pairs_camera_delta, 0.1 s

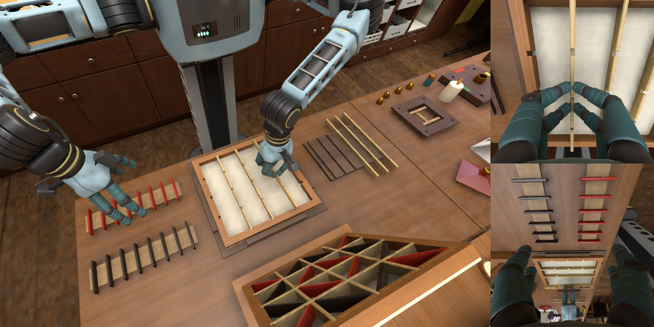R -256 58 507, 29 43 86, -41 -75 51, 112, tips 19 -66 131, 19 66 131, -19 66 131, -19 -66 131. L 81 15 672, 3 58 82, -91 35 -22, 0, tips 19 7 129, 19 -8 130, -19 -8 130, -19 8 131. Base. Camera 622, -1 -56 -83

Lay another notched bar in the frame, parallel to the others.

R: position x=+0 y=+0 z=+0 | L: position x=-1 y=+1 z=+5 rotation rx=+0.0 ry=+0.1 rz=-0.5 thumb thumb_x=+0 thumb_y=-23 thumb_z=-14 index index_x=+0 index_y=+36 index_z=-28 middle middle_x=+0 middle_y=+37 middle_z=-29 ring ring_x=+0 ring_y=-38 ring_z=-30 | base forward=+0 left=+0 turn_left=+0.0
